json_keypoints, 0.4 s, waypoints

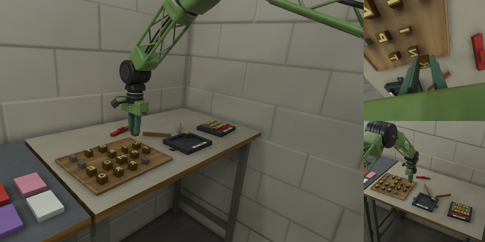R 1061 16 60, 0 0 -100, 100 4 0, 24. Base. Camera 370 531 395, 62 -72 -30, -74 -67 8
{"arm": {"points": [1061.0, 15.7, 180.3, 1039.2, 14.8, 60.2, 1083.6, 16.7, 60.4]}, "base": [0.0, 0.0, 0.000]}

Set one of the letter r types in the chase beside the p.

{"arm": {"points": [1025.8, -74.5, 178.3, 1009.9, -74.9, 58.3, 1042.4, -74.1, 58.4]}, "base": [0.0, 0.2, 0.000]}
